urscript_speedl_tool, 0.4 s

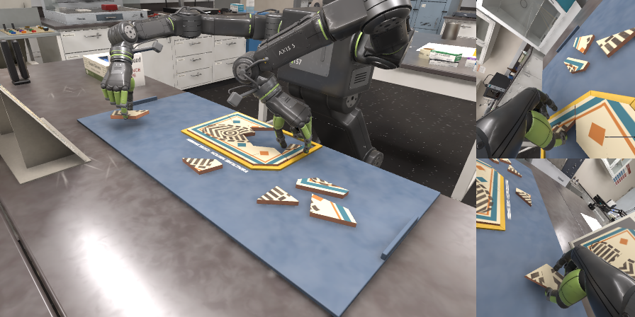R -314 348 876, 0 100 -2, 3 -2 -100, 22, tips 15 21 124, 16 71 125, 7 45 63, -10 41 57, -22 41 51. L 152 364 712, 23 96 14, -81 10 58, 29, tips 15 -16 125, 16 -77 126, 6 -44 74, -10 -40 66, -21 -39 59. Base. Camera 399, 1 49 87, 100 -2 0

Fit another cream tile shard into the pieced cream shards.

speedl(in_tool([0.001, 0.000, -0.010, 0.00, 0.00, 0.00]), a=5) # right
rq_move(235) # right
set_thumb([0.000, 0.000, 0.000]) # right
set_index([0.000, 0.000, 0.000]) # right
set_middle([0.000, 0.000, 0.000]) # right
set_ring([-0.001, 0.003, -0.002]) # right
set_little([-0.001, 0.003, -0.001]) # right
speedl(in_tool([-0.012, -0.001, -0.043, 0.00, 0.00, 0.00]), a=5) # left
rq_move(179) # left
set_thumb([0.000, 0.000, 0.000]) # left
set_index([0.000, 0.000, 0.000]) # left
set_middle([0.000, 0.000, 0.000]) # left
set_ring([0.000, 0.000, 0.000]) # left
set_little([0.000, 0.000, 0.000]) # left
set_base([0.000, 0.000, 0.000])
